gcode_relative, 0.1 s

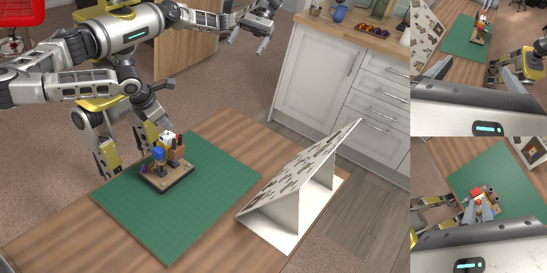R 396 -157 1028, 21 50 -84, 92 -39 0, 13. L 384 271 1142, 3 -80 -59, -100 -4 0, 110. Base. Camera 920 -766 1666, -41 65 -64, 79 60 10

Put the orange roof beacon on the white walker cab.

T1 G91 G1 X0.2 Y-0.3 Z-4.6 A-0.4 B0.1 C0.0 S0.0
